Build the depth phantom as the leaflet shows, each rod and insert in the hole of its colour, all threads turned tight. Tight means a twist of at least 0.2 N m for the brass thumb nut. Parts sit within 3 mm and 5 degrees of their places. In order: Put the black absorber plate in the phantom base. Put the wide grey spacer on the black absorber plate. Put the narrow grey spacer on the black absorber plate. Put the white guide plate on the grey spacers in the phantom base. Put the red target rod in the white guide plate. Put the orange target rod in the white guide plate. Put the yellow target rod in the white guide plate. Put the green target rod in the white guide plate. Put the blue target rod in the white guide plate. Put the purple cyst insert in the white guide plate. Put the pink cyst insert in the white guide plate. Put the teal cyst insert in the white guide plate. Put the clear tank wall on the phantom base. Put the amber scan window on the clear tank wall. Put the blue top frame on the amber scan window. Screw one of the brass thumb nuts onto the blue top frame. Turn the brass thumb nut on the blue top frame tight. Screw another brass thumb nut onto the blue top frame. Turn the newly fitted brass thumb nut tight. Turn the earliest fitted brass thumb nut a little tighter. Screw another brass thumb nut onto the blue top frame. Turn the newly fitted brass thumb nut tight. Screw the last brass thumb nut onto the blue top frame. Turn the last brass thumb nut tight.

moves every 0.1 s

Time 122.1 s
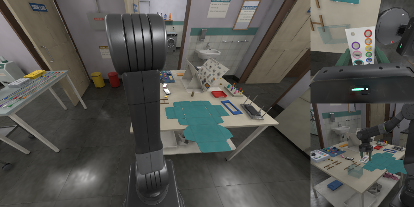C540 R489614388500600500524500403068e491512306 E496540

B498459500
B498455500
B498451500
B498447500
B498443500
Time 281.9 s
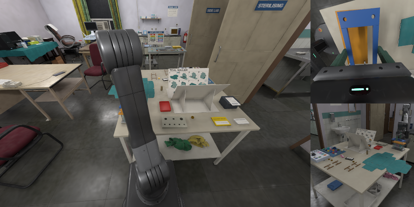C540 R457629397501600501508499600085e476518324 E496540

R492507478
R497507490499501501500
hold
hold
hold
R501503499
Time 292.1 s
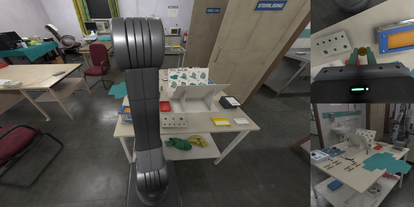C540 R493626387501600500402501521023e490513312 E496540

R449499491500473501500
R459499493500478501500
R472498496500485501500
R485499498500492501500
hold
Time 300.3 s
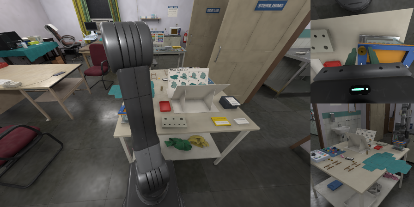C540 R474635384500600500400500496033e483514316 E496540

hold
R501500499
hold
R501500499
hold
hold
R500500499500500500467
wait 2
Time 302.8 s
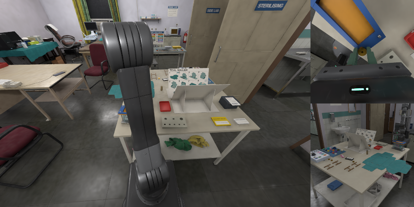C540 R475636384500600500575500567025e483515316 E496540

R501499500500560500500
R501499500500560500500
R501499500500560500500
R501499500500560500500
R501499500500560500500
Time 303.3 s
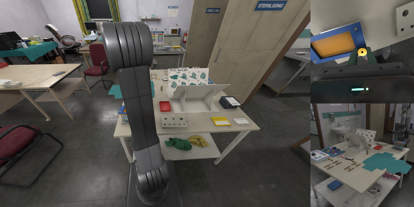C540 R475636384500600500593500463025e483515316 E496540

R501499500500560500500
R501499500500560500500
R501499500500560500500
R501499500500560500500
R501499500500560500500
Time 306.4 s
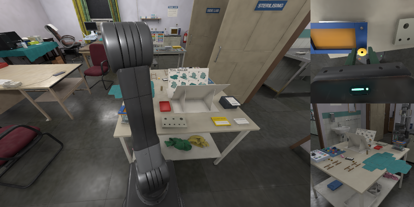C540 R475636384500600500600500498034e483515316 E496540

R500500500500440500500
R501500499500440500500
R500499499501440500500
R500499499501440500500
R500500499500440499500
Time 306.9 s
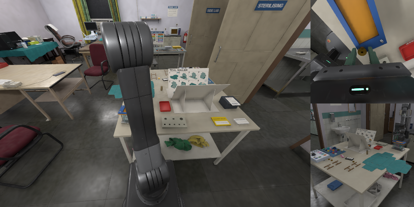C540 R475636384500600500536500593034e483514316 E496540

R501500499500440499500
R500499500500440500500
R500499500500440500500
R501500499500440500500
R501500499500440500500
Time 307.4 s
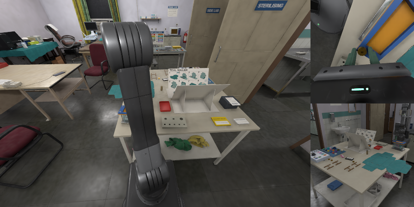C540 R475636384500600500432500574034e483515316 E496540

R500499499500441500500
R500499500500441500500
R500500500500444500500
R501500499500464500500
hold
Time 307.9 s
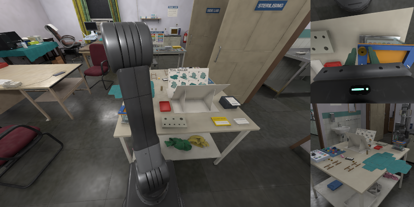C540 R475636384500600500400500496034e483515316 E496540

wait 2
R500500500500500500467
hold
R500499499
R500499499
hold
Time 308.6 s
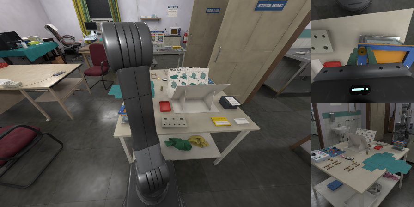C540 R475636384500600500400500496025e483515316 E496540

hold
R500500499501513500500
R500499499501537500500
R500499499500554501500
R500499499500559501500
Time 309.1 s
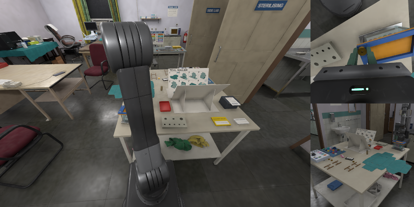C540 R475636384500600500409500541025e483515316 E496540

R500499499500560501500
R500499499500560501500
R500499499500560500500
R500499500500560500500
R500499500500560500500
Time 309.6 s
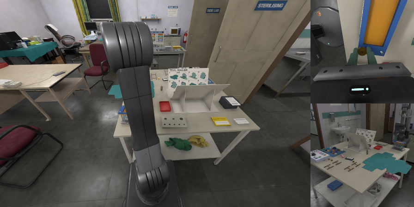C540 R475636384500600500496500600025e483515316 E496540

R500499500500560500500
R500499500500560500500
R500499500500560500500
R500499500501560500500
R500499500501560500500
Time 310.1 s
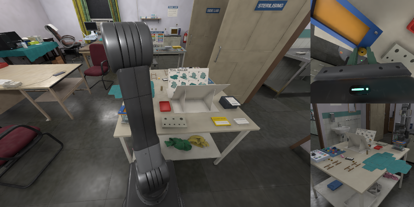C540 R475636384500600500588500548025e483515316 E496540

R500499500500560500500
R500499500500560501500
R500499500500560501500
R500499500501560500500
R500499500501560500500
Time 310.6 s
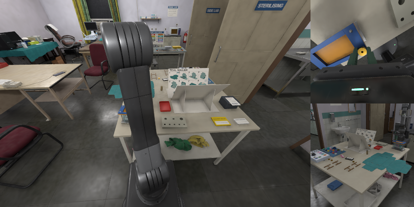C540 R474636384500600500582500443025e483515316 E496540

R500499500500560500500
R500499500500560501500
R500499500501560501500
R501499500501560500500
R501499500500560500500
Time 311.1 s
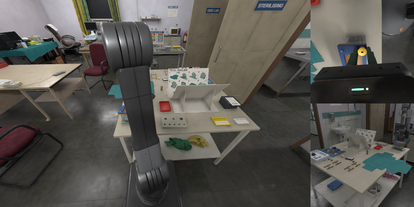C540 R474636384500600500486500401025e483515316 E496540

R501499500500560500500
R501499500500560500500
R500499499500546500500
R500499499500523500500
hold
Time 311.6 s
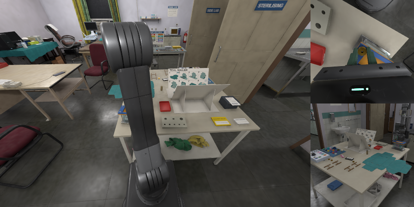C540 R474636384500600500415500447025e483515316 E496540

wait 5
R500498499
hold
hold
R500498499500500500510
R500498499500500500509
hold
hold
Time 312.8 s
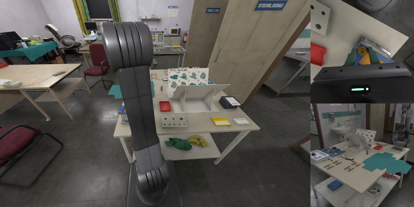C540 R474635384500600500415500447033e483515316 E496540

hold
hold
R501500499500487500500
R501500499500464500500
R501500500500447500500
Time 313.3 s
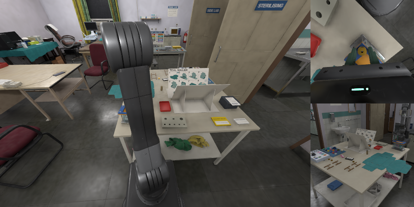C540 R475635384500600500438500421034e483515316 E496540

R500500500500441500500
R500499499500440500500
R500499499500440500500
R501500499500440500500
R500500499500440500500
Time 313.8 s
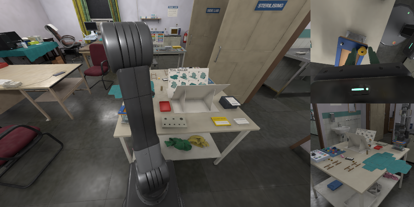C540 R475635384500600500532500405034e483515316 E496540

R500499499500440500500
R500499500500440500500
R501500500500440500500
R501500499500440500500
R500499499500440500500
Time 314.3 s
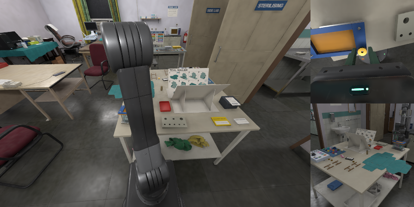C540 R475635384500600500600500498034e483515316 E496540

R500499499500440500500
R500500500500440500500
R501500500500440500500
R501500499500440500500
R500499499501440500500
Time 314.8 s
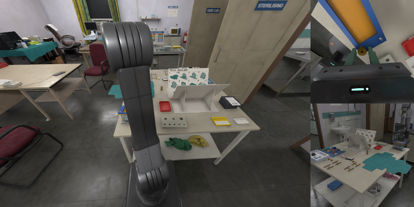C540 R475636384500600500546500589034e483515316 E496540

R500499499501440500500
R500499499500441500500
R500500499500441499500
R501500500500440500500
R501500500500440500500
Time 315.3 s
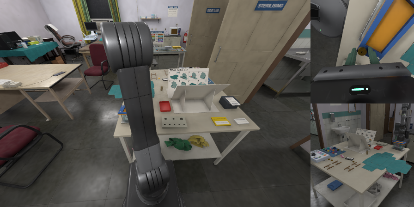C540 R475635384500600500442500581034e483515316 E496540

R500499500501440500500
R500499499501440500500
R500499499500440500500
R501500499500453500500
R500500499500477500500
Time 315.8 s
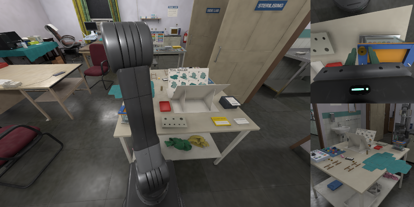C540 R475636384500600500400500498034e483515316 E496540

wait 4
R501499500500500500467
hold
hold
R500500499
hold
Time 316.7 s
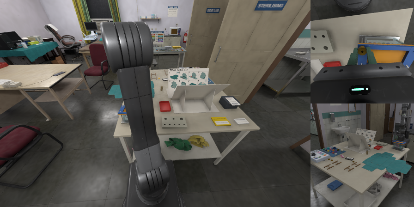C540 R475635384500600500400500497023e483515316 E496540

hold
R500500499500504500500
R500501499500524500500
R501501499500547500500
R501501499500558500500
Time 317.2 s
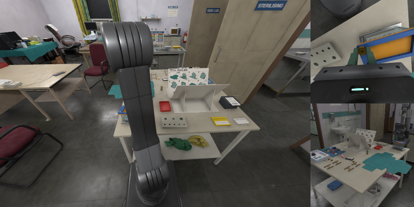C540 R475635384500600500409500541023e483515316 E496540

R501501499500560500500
R500501499500560500500
R500501499500561500500
R500501499500561500500
R500501500500560500500
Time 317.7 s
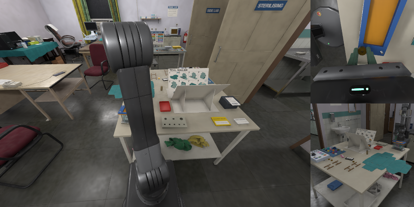C540 R475635384500600500496500600023e483515316 E496540

R500501500500560500500
R500501500500561500500
R500501500500561500500
R500501500500560500500
R500501500500560501500
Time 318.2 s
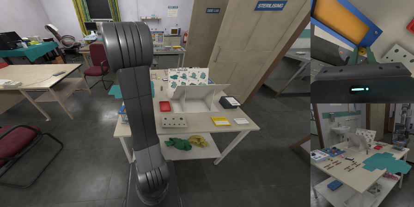C540 R475635384500600500587500549023e483515316 E496540

R500501500500561501500
R500501500500561500500
R501501500500560500500
R501501500500560500500
R501501500500561500500
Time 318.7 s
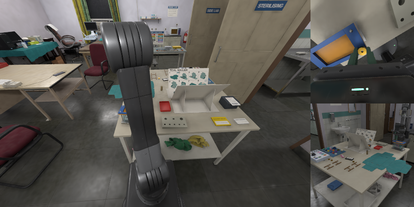C540 R475635384500600500582500443023e483515316 E496540

R501501500500561500500
R501501500500560500500
R501501500500560500500
R501501500500561500500
R501501500500561500500
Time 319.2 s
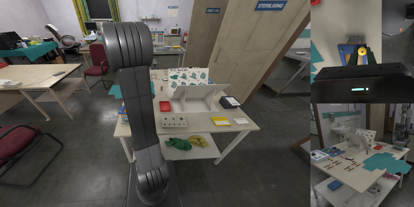C540 R474636384500600500486500401023e483515316 E496540

R501501500500560500500
R501501500500560500500
R501501500500557500500
R501501499500536500500
R501501499500514500500
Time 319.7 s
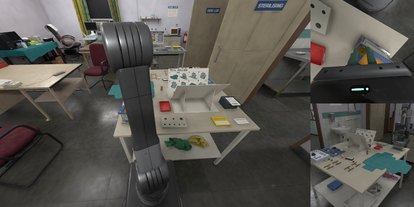C540 R474636384500600500416500445023e483515316 E496540

hold
hold
R501501499500500500510
hold
hold
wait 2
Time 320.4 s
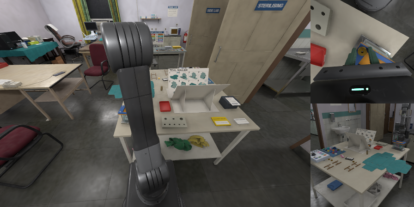C540 R475636384500600500415500447033e483515316 E496540

hold
R500499500501496500500
R500499500501476500500
R501500499500454500500
R501500499500443500500
R500500499500441500500
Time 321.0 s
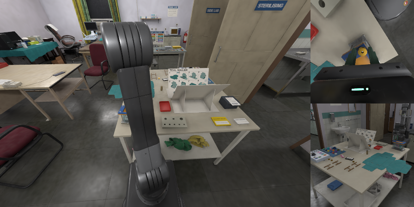C540 R475636384500600500456500410033e483515316 E496540

R500499499500441500500
R500499499500445500500
R501500500500465500500
R501500500500487500500
hold
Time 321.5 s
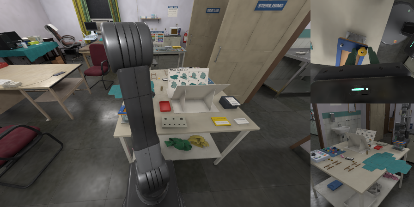C540 R475636384500600500529500404033e483515317 E496540

R500499499
R500499499500500500467
hold
hold
hold
hold
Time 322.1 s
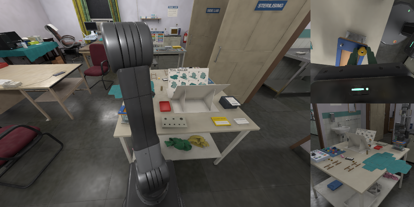C540 R475636384500600500529500404025e483515316 E496540

hold
R500500500500504500500
R500500500500521500500
R500500499500539500500
R500500499500549500500
R500500500500551500500
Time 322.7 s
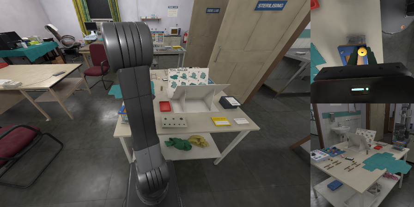C540 R475636384500600500481500402025e483515316 E496540

R500500500500550500500
R500500500500547500500
R500500500500530500500
R500500500500511500500
hold
